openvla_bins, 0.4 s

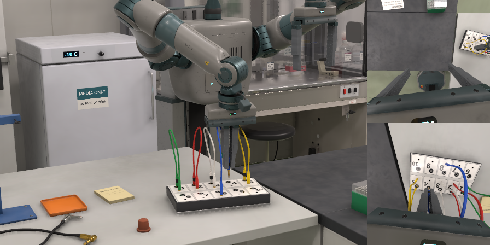R 123 111 1668, 0 93 36, -98 7 -20, 7. L 384 -173 1804, 2 97 23, -83 15 -54, 128. Camera 575, -2 -97 -22

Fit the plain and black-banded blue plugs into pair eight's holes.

118 137 88 128 128 128 0 128 128 128 128 128 128 255
